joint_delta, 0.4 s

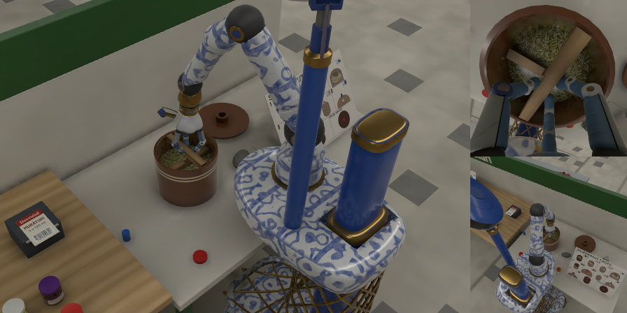R joints -28 27 -11 124 20 28 90, 416 138 172, 1 8 -100, 2 -100 -8, 27, tips 0 -24 146, 17 12 145, -16 11 145. Torso joints 583. Base. Camera -635 926 1381, 52 -50 -69, -67 -74 2

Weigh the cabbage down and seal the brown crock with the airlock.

R521547524500525453474485t500504499i499498499m501497499 B500500500
